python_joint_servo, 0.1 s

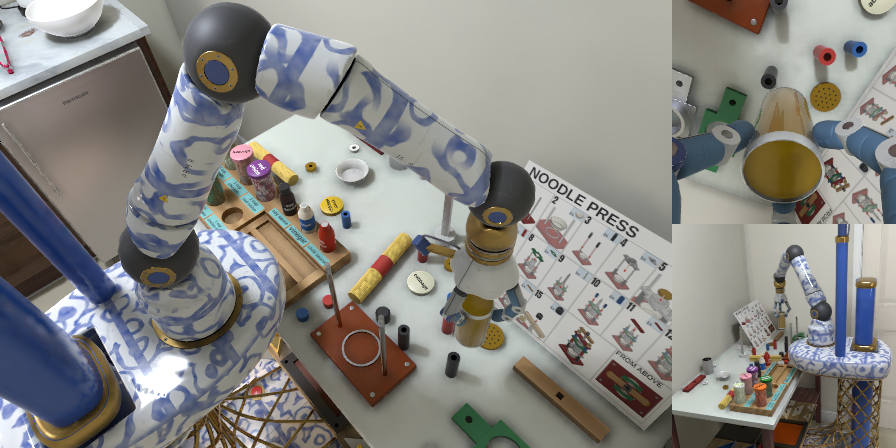R joints 28 28 -23 100 12 54 -50, 385 -334 218, 0 -2 -100, 100 -9 0, 46, tips 0 -31 146, 26 16 146, -27 15 146. Torso joints 565. Base. Camera 41 -524 878, 34 54 -77, 77 -63 -10
arm.servo_j([0.487, 0.482, -0.397, 1.753, 0.214, 0.937, -0.874])
arm.gripper.move(0.046)
arm.move_thumb(0.000, -0.031, 0.146)
arm.move_index(0.026, 0.016, 0.146)
arm.move_middle(-0.027, 0.015, 0.146)
torso.move(0.565)
base.move(0.000, 0.000, 0.000)

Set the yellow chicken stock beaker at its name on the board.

arm.servo_j([0.379, 0.357, -0.405, 1.864, 0.163, 0.950, -0.759])
arm.gripper.move(0.031)
arm.move_thumb(0.000, -0.020, 0.142)
arm.move_index(0.012, 0.006, 0.140)
arm.move_middle(-0.013, 0.007, 0.140)
